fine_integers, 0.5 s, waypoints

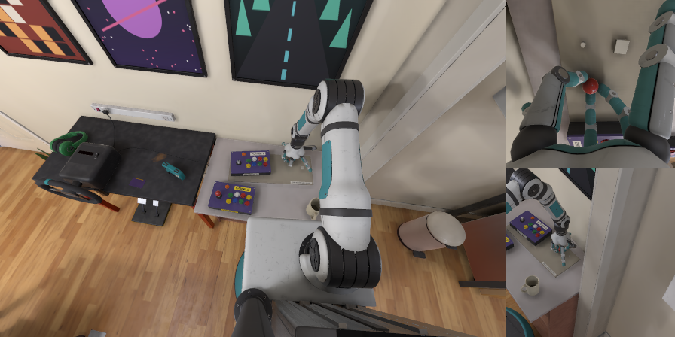R 596 11 23, 0 -1 -100, -64 76 0, 24, tips 0 -21 147, 110 -36 131, 11 16 147, -11 16 147, -110 -36 132. Camera 9 191 971, 48 3 -87, 6 -100 0
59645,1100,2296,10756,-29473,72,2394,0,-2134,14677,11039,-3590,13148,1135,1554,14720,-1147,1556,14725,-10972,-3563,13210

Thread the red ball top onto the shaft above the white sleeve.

59526,1757,5868,11010,-29369,79,501,0,-657,13886,10418,-3358,13664,286,386,13964,-304,384,13967,-10450,-3422,13677
